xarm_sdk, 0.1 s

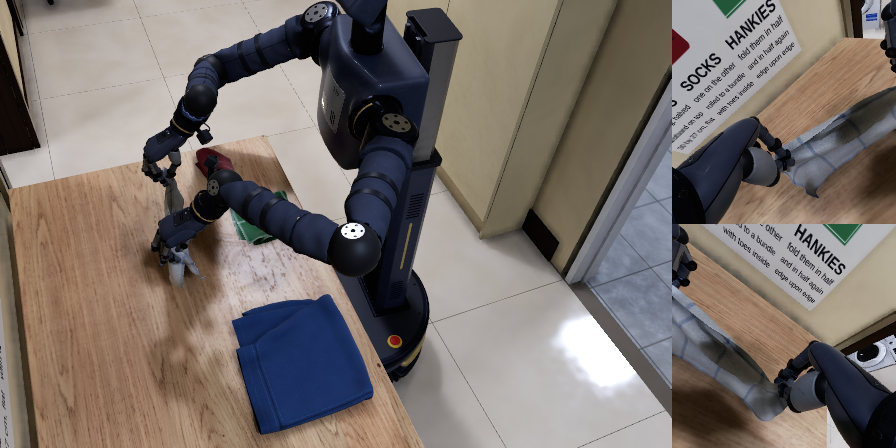R 525 -1 940, 1 5 -100, 100 8 1, 0, tips 11 43 121, 20 50 125, 4 55 125, -12 47 122, -28 88 109. L 527 217 941, 1 -5 -100, -100 9 -2, 0, tips 11 -51 118, 21 -42 123, 4 -70 124, -13 -54 122, -28 -88 110. Base. Camera 552 1165 2046, -25 -62 -74, -95 31 6
right.set_servo_cartesian([524.6, -1.3, 940.3, 179.2, -3.1, 94.6])
right.set_gripper_position(0)
right.move_thumb(11.2, 43.1, 121.4)
right.move_index(20.3, 50.4, 125.4)
right.move_middle(4.1, 54.9, 124.6)
right.move_ring(-12.2, 47.0, 121.8)
right.move_little(-27.8, 88.5, 109.5)
left.set_servo_cartesian([526.6, 217.1, 940.8, -179.1, -2.9, -95.0])
left.set_gripper_position(0)
left.move_thumb(11.3, -50.5, 118.2)
left.move_index(20.7, -42.0, 122.6)
left.move_middle(4.5, -69.9, 123.7)
left.move_ring(-12.5, -54.1, 122.1)
left.move_little(-28.0, -87.6, 109.7)
base.move(0.0, 0.0, 0.0)

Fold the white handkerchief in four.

right.set_servo_cartesian([551.8, 3.8, 948.5, 178.3, -3.0, 96.1])
right.move_thumb(18.3, 66.3, 109.6)
right.move_index(18.7, 33.3, 116.8)
right.move_middle(4.2, 47.1, 120.7)
right.move_ring(-12.2, 47.5, 121.7)
right.move_little(-27.6, 88.5, 109.7)
left.set_servo_cartesian([547.6, 221.6, 949.0, -178.0, -3.3, -93.5])
left.move_thumb(18.2, -63.9, 111.3)
left.move_index(18.4, -29.9, 116.0)
left.move_middle(4.5, -70.1, 123.6)
left.move_ring(-12.6, -53.5, 122.0)
left.move_little(-27.8, -88.8, 109.7)
